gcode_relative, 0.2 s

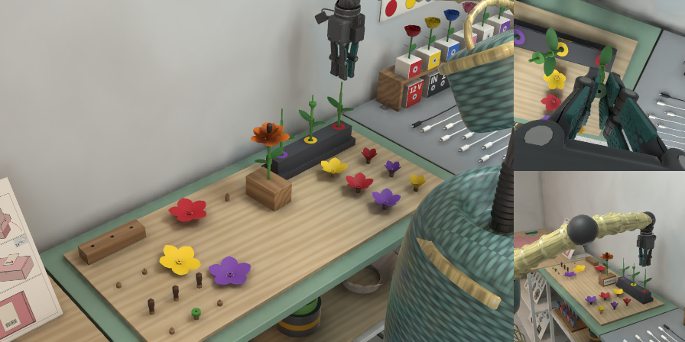R 756 -468 241, -1 2 -100, -7 -100 -1, 12. Base. Camera -335 905 1126, 59 -58 -57, -70 -72 0

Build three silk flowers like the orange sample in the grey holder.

G91 G1 X1.5 Y-3.9 Z-10.0 A0.0 B0.0 C0.0 S7.3
